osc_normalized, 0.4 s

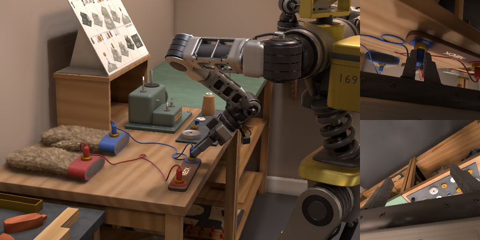R 300 -355 1042, 0 0 -100, 0 100 0, 110. L 379 62 844, 58 44 -69, -60 80 0, 14. Base. Camera -531 1481 1453, 54 -79 -29, -82 -57 2

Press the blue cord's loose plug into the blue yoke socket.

[0.000, 0.000, 0.000, 0.000, 0.000, 0.000, -1.00, -0.037, -0.026, 0.064, 0.006, -0.011, 0.000, 0.32, 0.000, 0.000, 0.000]
